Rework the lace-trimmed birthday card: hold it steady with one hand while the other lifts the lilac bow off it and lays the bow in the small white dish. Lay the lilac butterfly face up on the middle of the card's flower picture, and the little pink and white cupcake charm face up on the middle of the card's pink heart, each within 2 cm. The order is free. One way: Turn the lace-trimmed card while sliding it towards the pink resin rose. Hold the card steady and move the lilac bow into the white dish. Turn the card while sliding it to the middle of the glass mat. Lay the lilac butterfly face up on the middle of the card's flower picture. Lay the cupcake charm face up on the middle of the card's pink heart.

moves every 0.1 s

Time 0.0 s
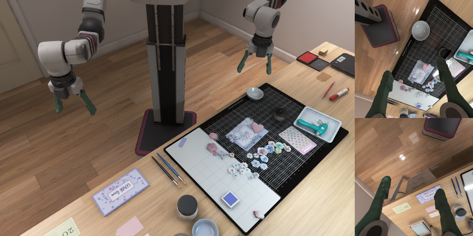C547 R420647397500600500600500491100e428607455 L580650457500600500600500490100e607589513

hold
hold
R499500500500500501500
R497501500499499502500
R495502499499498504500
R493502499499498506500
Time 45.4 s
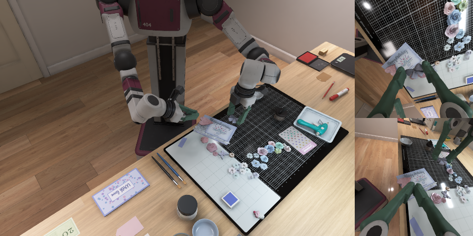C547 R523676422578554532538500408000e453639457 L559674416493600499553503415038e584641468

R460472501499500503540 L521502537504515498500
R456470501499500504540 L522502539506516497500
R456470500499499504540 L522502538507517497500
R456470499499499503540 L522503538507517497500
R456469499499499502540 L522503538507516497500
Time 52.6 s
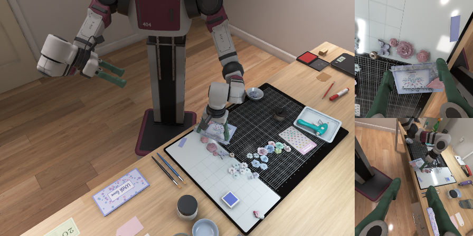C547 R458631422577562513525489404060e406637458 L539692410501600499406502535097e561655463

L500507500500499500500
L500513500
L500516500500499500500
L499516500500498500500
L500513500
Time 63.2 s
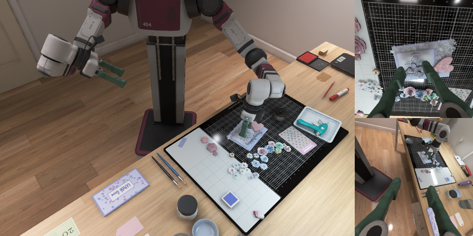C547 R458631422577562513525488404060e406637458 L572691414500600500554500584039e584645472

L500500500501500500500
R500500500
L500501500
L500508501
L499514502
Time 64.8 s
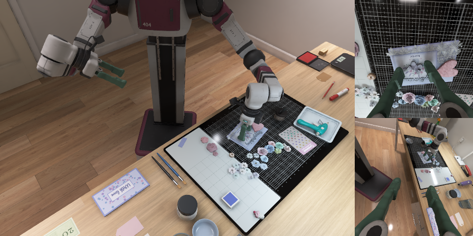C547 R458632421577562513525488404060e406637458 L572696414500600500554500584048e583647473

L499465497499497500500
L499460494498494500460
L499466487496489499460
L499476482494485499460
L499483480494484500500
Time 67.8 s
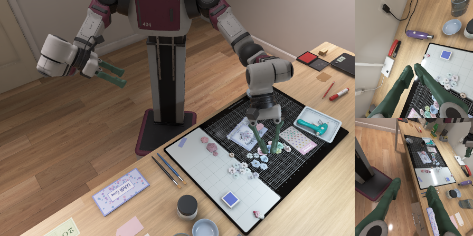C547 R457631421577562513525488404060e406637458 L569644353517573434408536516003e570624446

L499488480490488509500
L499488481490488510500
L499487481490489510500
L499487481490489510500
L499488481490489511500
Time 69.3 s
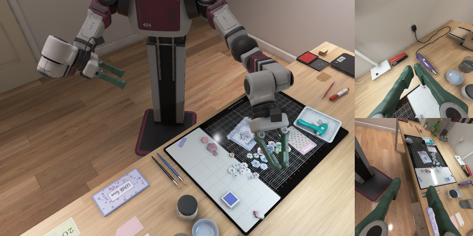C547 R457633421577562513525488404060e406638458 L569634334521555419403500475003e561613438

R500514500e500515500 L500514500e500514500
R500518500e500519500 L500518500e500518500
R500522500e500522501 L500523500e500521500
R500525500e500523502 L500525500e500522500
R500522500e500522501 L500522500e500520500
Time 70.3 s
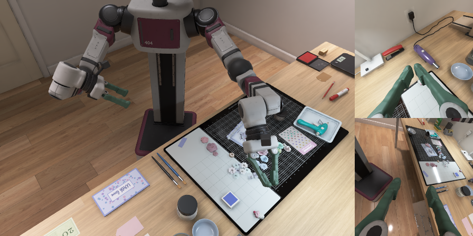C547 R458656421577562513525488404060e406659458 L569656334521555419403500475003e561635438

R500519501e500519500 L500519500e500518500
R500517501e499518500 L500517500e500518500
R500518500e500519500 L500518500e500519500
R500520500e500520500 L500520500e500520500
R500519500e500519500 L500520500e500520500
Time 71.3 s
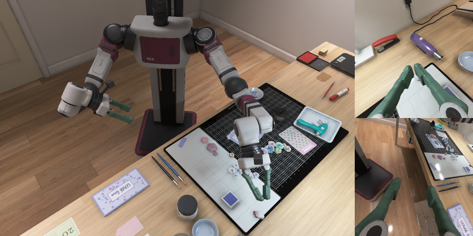C547 R458677421577562513525488404060e406680458 L569678334521555419403500475003e561656438

R499519500e499519500 L500518500e500519500
R500519500e499520500 L500519500e500519500
R500519501e500520500 L500519500e500519500
R500516501e500518499 L500517500e500518500
R500512500e499515498 L500512500e500515499
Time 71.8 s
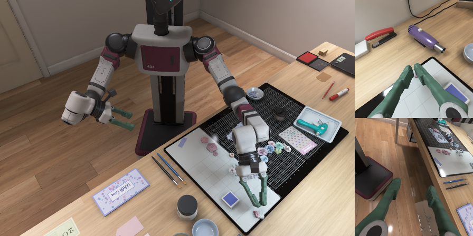C547 R457686421577562513525488404060e406691458 L569687334521555419403500475003e561667438

R500507500e500509498 L500506501e500509499
L500502501
hold
hold
hold
hold
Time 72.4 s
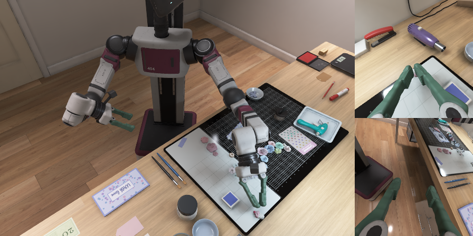C547 R457688421577562513525488404060e406693458 L569689334521555419403500475003e561669438

L502506492497500499500
L504512486494500498500
L503514487495500498500
L502513491496500499500
L501511496497500499500
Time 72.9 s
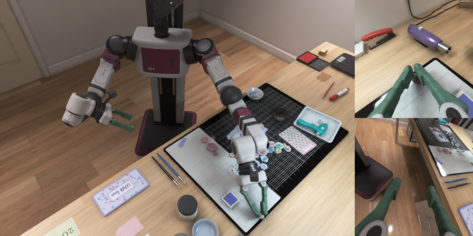C547 R458688421577562513525488404060e406693458 L570694329522549416403500475003e557664436

L500509499
L500508502502500500500
L499508504505501501500
L498508507509501502500
L497509509511501503500
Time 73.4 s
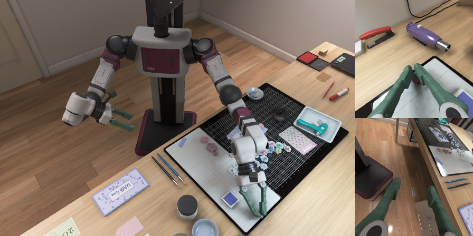C547 R457688422577562513525488404060e406693458 L569695330521552417403500476003e556663436

L496509510512501503500
L496508511511501502500
L497508511511501502500
L498508511510501502500
L497508512510501502500
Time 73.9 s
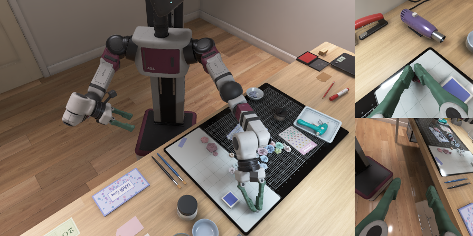C547 R457688422577562513525488404060e406693458 L567696335516566427402500478003e556659435

L497508511510501502500
L496507511509501502500
L496507511508501501497
L497507509507500501503
L498506507506500501500
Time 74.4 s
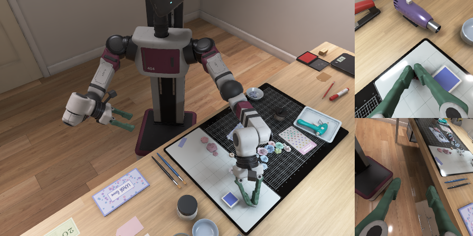C547 R457688422577562513525488404060e406693458 L565696340514576436402500479003e556657435

hold
L500506502
L501506502502500501497
L501506501
L501506501501500500500
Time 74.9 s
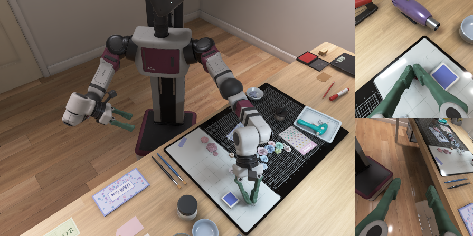C547 R457688422577562513525488404060e406693458 L564696341512578438402500480000e555654435

hold
hold
hold
hold
L502501500500499500500
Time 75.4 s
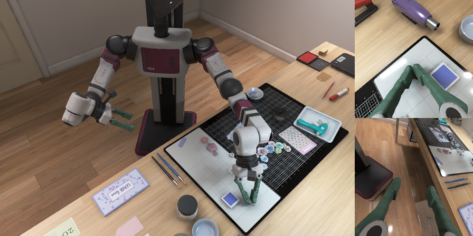C547 R457688422577562513525488404060e406693458 L564696341513578438402500480000e555655435

L503496498499499500506
L507495494495498499500
L509496491492497498500
L508501492493498498500
L504505495496499499500
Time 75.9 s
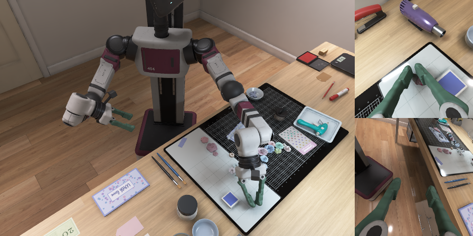C547 R458688421577562513525488404060e406693458 L568695338516572433403500477007e557658436

L502507498
L500507500
L498504502501500500500
L497502505504500501500
L496501507506500501500
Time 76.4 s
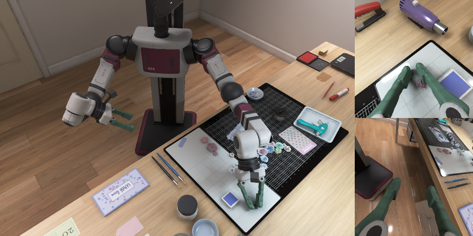C547 R458688421577562513525488404060e406693458 L568698338517572432403500476012e557659435

L495501510507500502500
L494501511507501502500
L495501511507501502500
L495501510507500502500
L495501510507500501500
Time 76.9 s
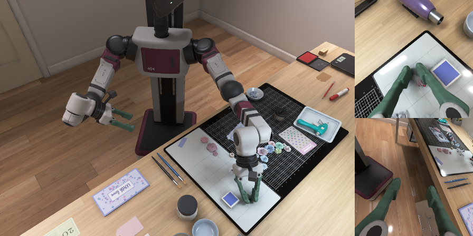C547 R458688421577562513525488404060e406693458 L565698343513580442403500477012e556657435

L494501511507501501500
L494501510506501502500
L496501508505500501500
L497501506504500501500
L498501504
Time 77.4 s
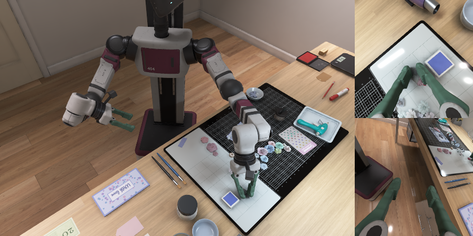C547 R458688421577562513525488404060e406693458 L562698348511587451403500478012e556655435

L499501502501500500500
hold
hold
L498501503502500501500
L496501506504500501500
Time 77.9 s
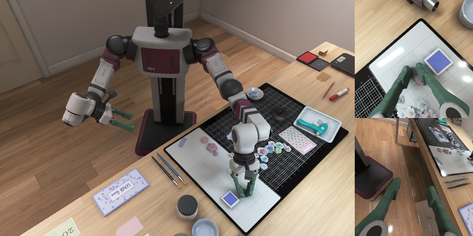C547 R458688422577562513525488404060e406693458 L562698349511588454403500478012e556655435

L493501508505500501500
L490501510506501501500
L489501511507501501500
L488501510507500502500
L487501509506501502500
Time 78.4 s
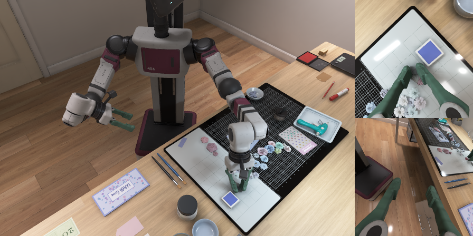C547 R458688421577562513525488404060e406693458 L557699354509592463402500478012e553653434

L487501509505502501500
L487501508505501501500
L487501508505501501500
L486501509505501501500
L487501509505501501500
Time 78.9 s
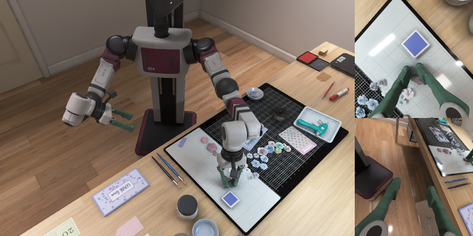C547 R457688421577562513525488404060e406693458 L549699359506596472402500480012e550653434

L488501510506502501500
L489501511506502501500
L489501512507501502500
L491501512507501502500
L492501514507502501500
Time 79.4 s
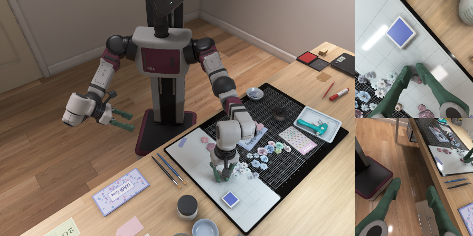C547 R457688422577562513525488404060e406693458 L543699365503599484401500483012e547651433

L494501514507502501500
L496501512506501501500
L498499509505500501500
L499493505
L500485502501499500521
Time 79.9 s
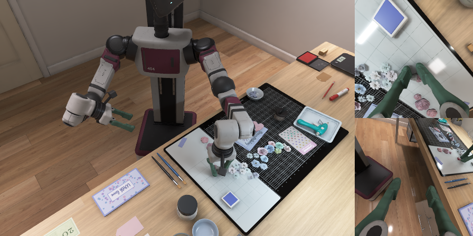C547 R457688421577562513525488404060e406693458 L541698370501600494401500485012e547651433

L500486501500494500500
L499490502500488501500
L499495503501484501500
L498498503502483501500
L498499504502483501500e499499501
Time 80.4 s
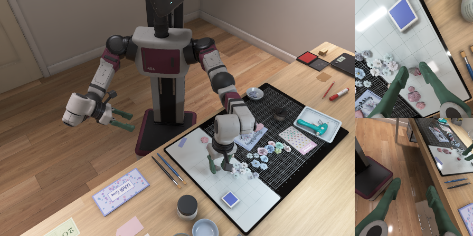C547 R458688421577562513525488404060e406693458 L541694371501600496407499463031e546645434

L498498504501483501500e501503499
L499499503501483501500e501502499
L498498503501483501500
L498498503501483500500
L498499504501483500500
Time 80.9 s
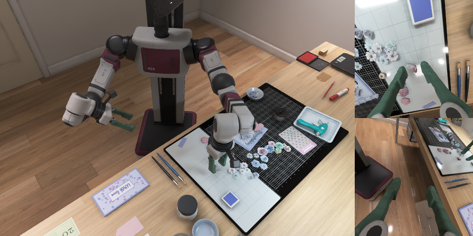C547 R458688421577562513525488404060e406693458 L540693373500600498425499434033e546647433

L498499504501483500500
L498500503501483501500
L498499503501483501500
L498498504501483500500
L498498504501484500500
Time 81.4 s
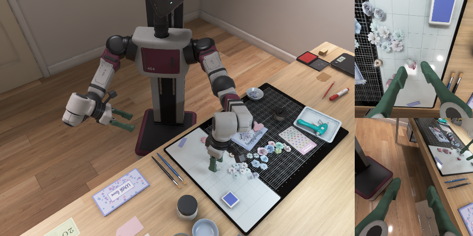C547 R457688421577562513525488404060e406693458 L538692375500600500450500413033e547651433

L499499503500485500500
L500500502500491500500
L500500501
hold
L499499500500500500500
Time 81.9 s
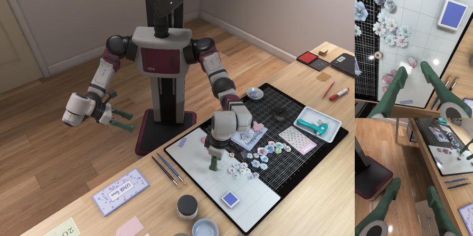C547 R457688421577562513525488404060e406693458 L538692376500600500463500407033e547652433

L500500500
L500501500500499500500
L501503500500494500500
L501504501500488500500
L501505501500484500500
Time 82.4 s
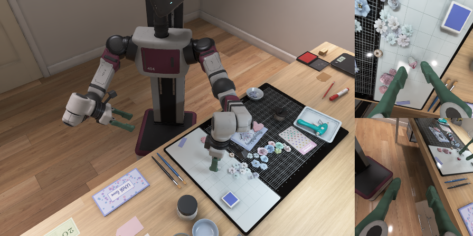C547 R457688421577562513525488404060e406693458 L538693376500600500473500404033e548653433

L501506500500483500500
L501506500500483500500
L500506501500484500500
L500507501500486500500
L501509501500489500500
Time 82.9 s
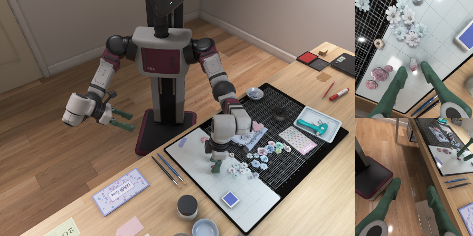C547 R457688421577562513525488404060e406693458 L538696376500600500503500400033e548657433

L501510500500494500500
L500509500
hold
L500503500
L500504500500500500488
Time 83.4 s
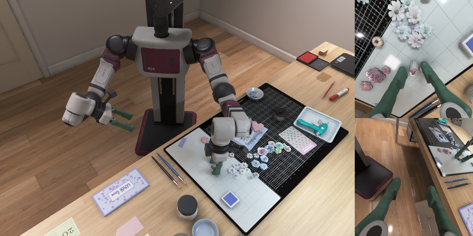C547 R457688422577562513525488404060e406693458 L539699376500600500509500400033e549659434

hold
hold
hold
hold
hold
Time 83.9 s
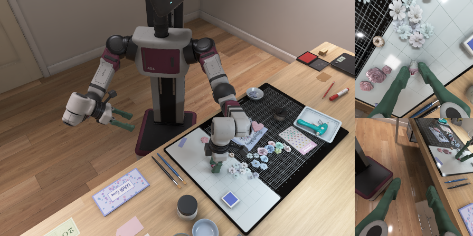C547 R457688422577562513525488404060e406693458 L539699377500600500509500400021e549660434

hold
hold
L500501498
L500499498
L500497499
L501494500
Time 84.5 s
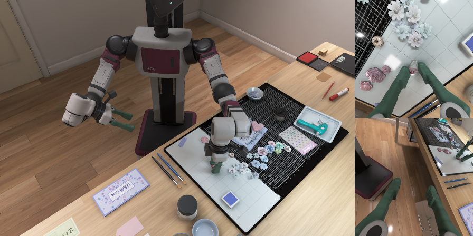C547 R457688421577562513525488404060e406693458 L538699376500600500509500400020e549659434

L502492500498500501500
L501494500498500502500
hold
L500500500
hold
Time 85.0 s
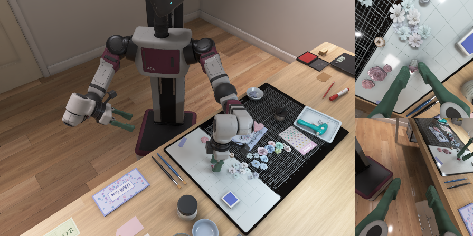C547 R457688421577562513525488404060e406693458 L539697376498600498509498400020e550659434

hold
L500500500500500500510
hold
hold
hold
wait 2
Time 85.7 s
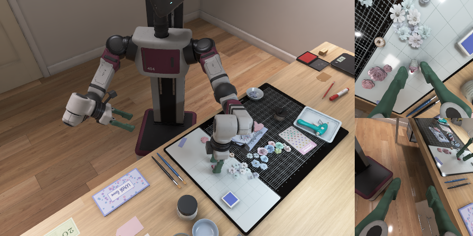C547 R458688421577562513525488404060e406693458 L539697376498600498509498400030e550659434

L500500500500502500500
L500500501500507500500
L499501501500511499500
L499501500500514499500
L499501500500514499500
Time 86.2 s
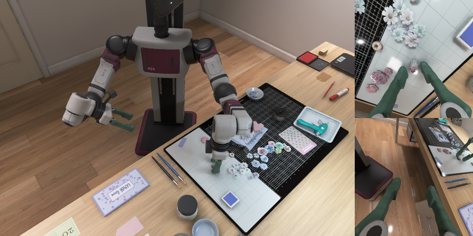C547 R458688421577562513525488404060e406693458 L539697376499600498493498400030e550659434

L499502500500511499500
L499504501500508500500
L500506501500504500500
L501506500
L500504500
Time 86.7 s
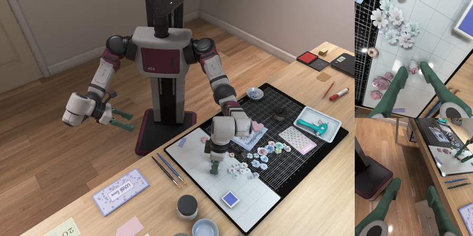C547 R457688422577562513525488404060e406693458 L538699376500600498481498402030e550661434

L500503500500500500490
hold
hold
hold
hold
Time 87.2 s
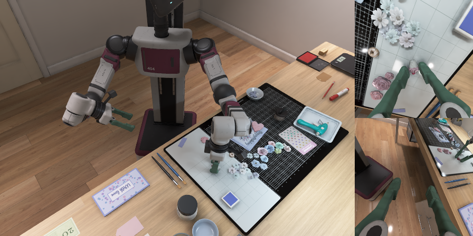C547 R458688422577562513525488404060e406693458 L538699377500600499480499402022e550661434

hold
hold
L500502499500500500497
hold
L500503499500500500496
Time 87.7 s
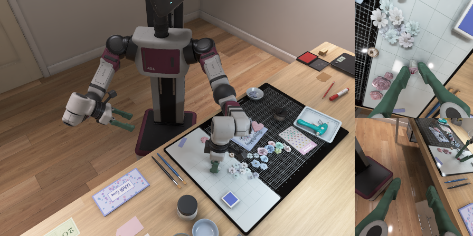C547 R457688422577562513525488404060e406693458 L538699376500600498480498402020e550661434

L500503500500500500490
L500502500500500500510
hold
hold
L501505499500500501505
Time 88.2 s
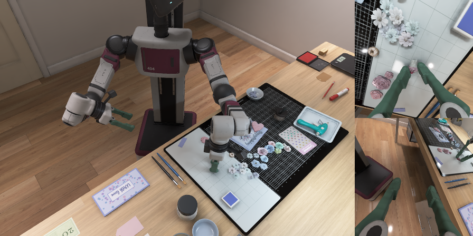C547 R457688422577562513525488404060e406693458 L538699376500600498480498402020e550661434

L501502499
L501499500
L501498501
L501497500
L500496500
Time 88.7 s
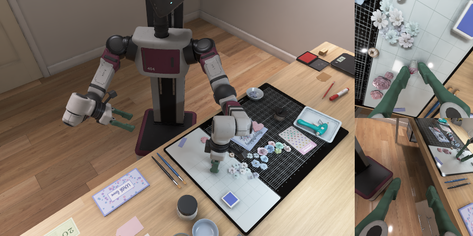C547 R458688421577562513525488404060e406693458 L538698376499600498480498402020e550661434

L500494500
L500494500
hold
hold
L500500500500500500510
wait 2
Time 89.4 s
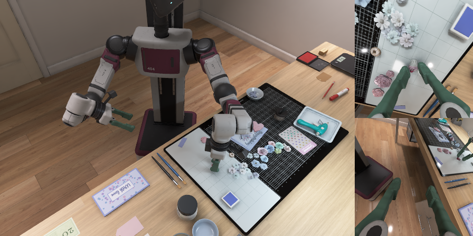C547 R458688421577562513525488404060e406693458 L539696376499600498480498402020e550660434

hold
hold
hold
hold
L500500500500504500500
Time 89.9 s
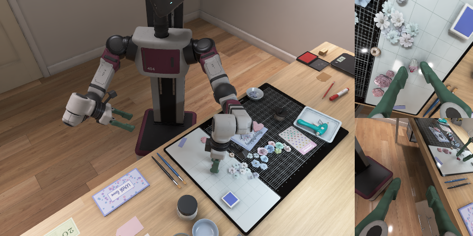C547 R457688421577562513525488404060e406693458 L539696376499600498479498402030e550660434

L500500500501511499500
L500500501501515499500
L499500501500516500500
L500501500500516500500
L500501500500517500500
